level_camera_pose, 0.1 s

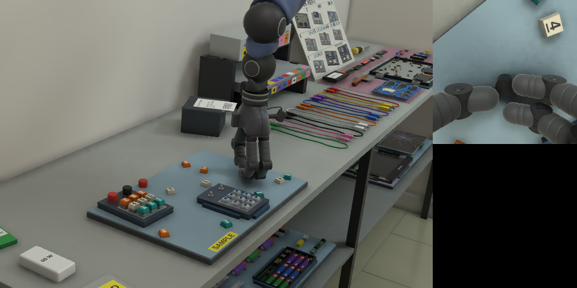R 115 627 1403, -1 100 0, 34 1 -94, 8, tips 0 -18 159, 15 16 160, -15 9 159. Base. Camera 654, 3 37 93, 100 -7 0
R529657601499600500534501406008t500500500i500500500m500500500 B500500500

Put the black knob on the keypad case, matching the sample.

R529655601499600500534501406000t500503499i500496498m500499500
